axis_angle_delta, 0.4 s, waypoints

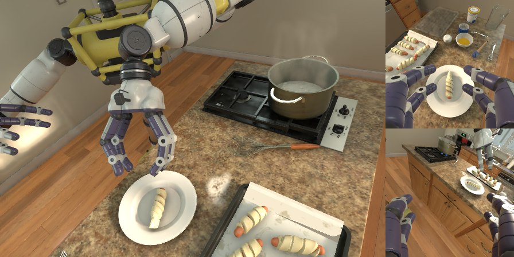R 636 -290 217, 11 86 -49, 95 6 32, 202, tips 29 -117 235, 29 116 235, -29 116 235, -29 -116 235. L 909 169 224, 65 -13 -75, -20 -98 0, 76, tips 29 51 235, 29 -51 234, -29 -51 235, -29 51 235. Camera 1332 367 722, -73 -5 -68, 8 98 -16

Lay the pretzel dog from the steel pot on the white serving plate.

done
